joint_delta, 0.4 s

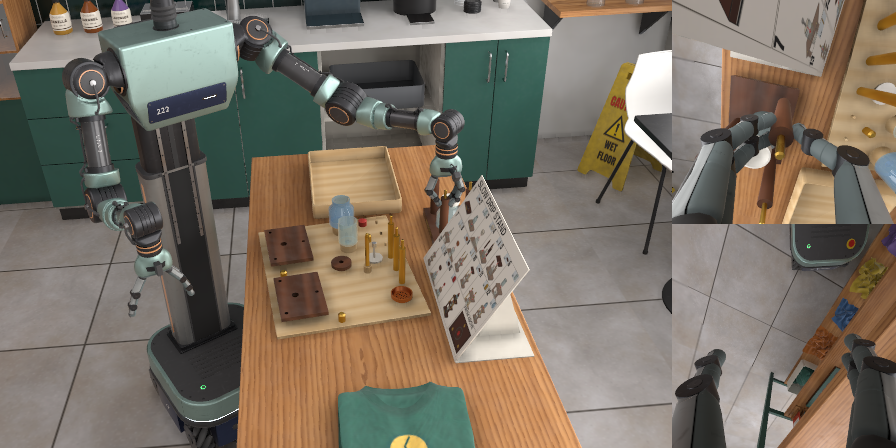R joints 10 8 104 9 -114 -88, 457 -274 116, 0 0 -100, 0 100 0, 126, tips 0 -75 146, 12 74 147, -12 74 147. L joints 44 33 48 23 -96 48, 573 538 153, 0 0 -100, -35 -94 0, 15, tips 0 16 144, 12 -16 146, -12 -16 146. Torso joints 809. Base. Camera 1867 -647 1230, -71 45 -55, 56 83 -4

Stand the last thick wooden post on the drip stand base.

L495503502504502500485t500484493i500514495m500512496
